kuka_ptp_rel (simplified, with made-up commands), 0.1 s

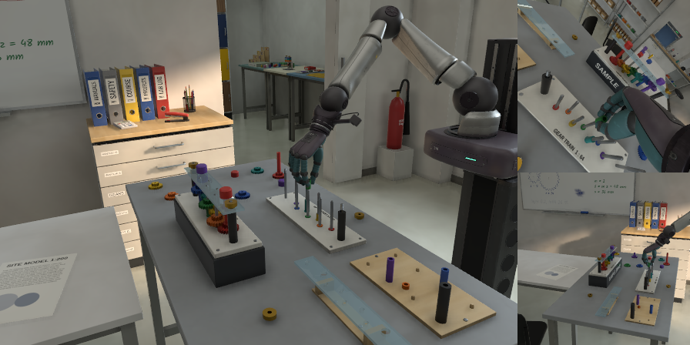R joints 66 53 60 109 109 -19 -161, 548 -107 124, 0 1 -100, 97 24 0, 7, tips 16 36 124, 21 58 125, 4 58 125, -13 53 122, -28 55 109. Torso joints 754. Base. Camera 1111 800 532, -39 -86 -34, -90 42 -4

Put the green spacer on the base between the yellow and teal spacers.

PTP_REL {A1 -0.24, A2 0.02, A3 -0.44, A4 0.07, A5 -0.45, A6 0.37, A7 0.46}
GRIP(0.0)
